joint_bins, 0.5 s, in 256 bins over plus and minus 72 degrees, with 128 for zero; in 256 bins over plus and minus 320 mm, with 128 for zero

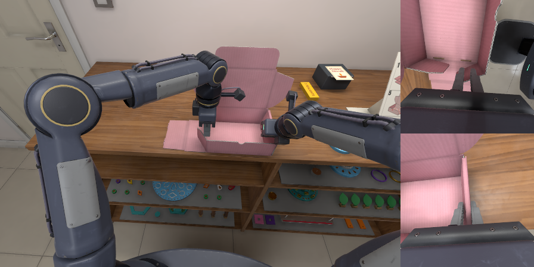R joints -13 14 -6 112 -41 28 34, 512 -206 50, 54 2 -84, 0 -100 -3, 15. L joints -14 41 28 75 -34 82 -43, 489 12 78, 0 0 -100, -100 0 0, 13. Torso joints 415. Base. Camera 51 5 548, 67 5 -74, 7 -100 0

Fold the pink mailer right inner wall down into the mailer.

128 128 128 128 128 128 128 1 128 128 128 128 128 128 128 30 128 128 128 128
